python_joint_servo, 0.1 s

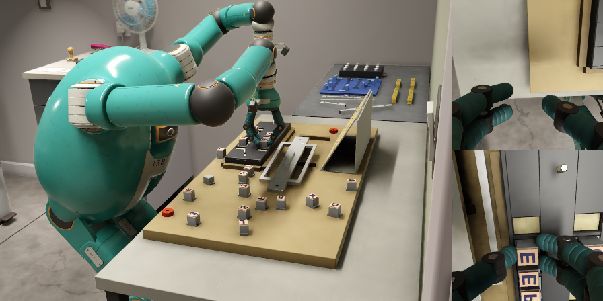R joints 118 37 -65 102 97 -97 -87, 427 35 73, -1 3 -100, -100 1 1, 16, tips 0 -17 145, 12 16 146, -12 16 146. L joints 128 115 -78 132 -64 97 -49, 339 347 138, 1 0 -100, -10 -99 0, 27, tips 0 22 145, 12 -22 146, -12 -22 146. Torso joints 376. Base. Camera 806 -1202 539, -34 87 -36, 94 35 -6
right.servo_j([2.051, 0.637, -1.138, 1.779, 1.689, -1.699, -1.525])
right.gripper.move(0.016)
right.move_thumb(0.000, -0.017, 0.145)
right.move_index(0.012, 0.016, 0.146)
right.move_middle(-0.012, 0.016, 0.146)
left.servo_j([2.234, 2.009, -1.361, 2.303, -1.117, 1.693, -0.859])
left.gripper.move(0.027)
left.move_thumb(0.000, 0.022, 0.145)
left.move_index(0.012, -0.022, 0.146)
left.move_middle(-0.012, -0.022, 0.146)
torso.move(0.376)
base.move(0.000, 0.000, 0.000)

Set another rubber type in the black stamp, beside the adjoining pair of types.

right.gripper.move(0.017)
right.move_thumb(0.000, -0.018, 0.145)
right.move_index(0.012, 0.017, 0.146)
right.move_middle(-0.012, 0.017, 0.146)
